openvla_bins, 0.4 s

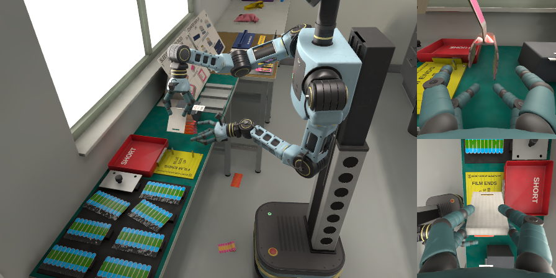R -117 -108 1259, -4 94 34, -97 -12 22, 38, tips 18 -27 131, 19 27 131, -19 40 131, -19 -37 132. L -43 -23 1396, -94 9 33, 21 -59 78, 105, tips 19 56 131, 19 -65 132, -19 -19 131, -19 19 131. Base. Camera 1675, -3 -80 -60

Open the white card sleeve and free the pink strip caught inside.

128 128 128 128 128 128 89 128 128 128 128 128 128 128 128 128 128 128 128 136 114 125 130 126 139 157 128 115 128 128 140 129 128 128 128 128 128 128 128 128 128
